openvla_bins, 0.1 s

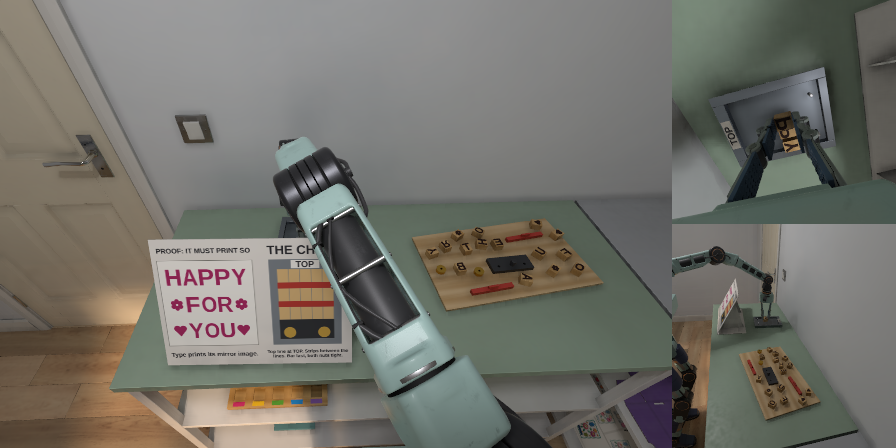R -93 35 966, 1 71 70, -3 70 -71, 29. Base. Camera 1568, 0 -71 -71

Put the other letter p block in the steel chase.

128 128 128 128 128 128 43 128 128 128
